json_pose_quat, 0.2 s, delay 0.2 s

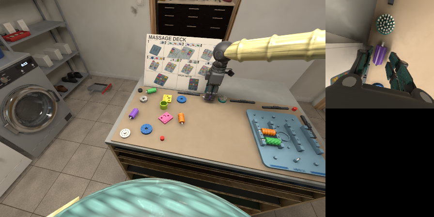R 748 -24 54, 0 0 -100, -99 -14 0, 45. Camera 125 27 537, 65 23 -73, 34 -94 0
{"arm": {"position": [0.748, -0.024, 0.054], "rotation": [0.002, -0.756, 0.654, 0.000], "gripper": 0.045}}

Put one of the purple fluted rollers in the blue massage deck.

{"arm": {"position": [0.749, -0.027, 0.034]}}
